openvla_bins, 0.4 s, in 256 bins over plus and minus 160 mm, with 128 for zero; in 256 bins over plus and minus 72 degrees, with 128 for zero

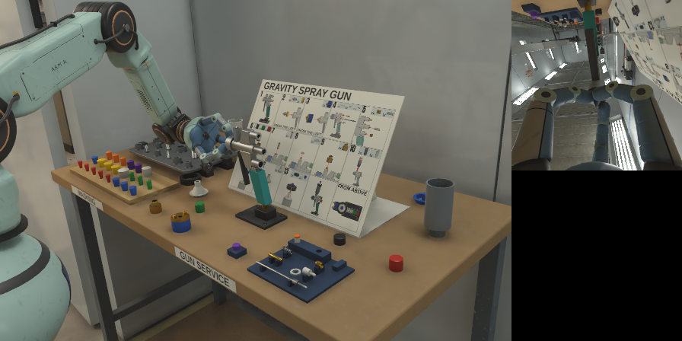R -59 -64 1100, 67 21 -71, 55 -79 28, 12, tips 0 -14 131, 12 -4 130, -4 14 130. Base. Camera 1268, -7 -93 -35

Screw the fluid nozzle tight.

128 128 128 128 128 128 49 128 122 129 135 138 129 120 126 130 128 128 128
